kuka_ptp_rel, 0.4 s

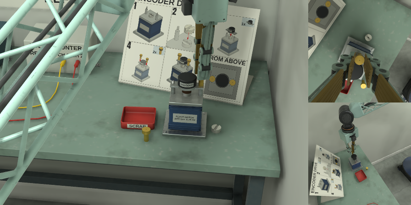R joints 15 70 41 0 69 -123, 1071 -289 197, 0 0 -100, -95 -30 0, 22. Torso joints 250. Base. Camera -159 -307 909, 82 10 -56, 12 -99 0

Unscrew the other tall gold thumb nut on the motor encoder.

PTP_REL {A1 0.01, A2 -0.20, A3 0.44, A4 -0.04, A5 -0.31, A6 -33.31}
GRIP(0.0)
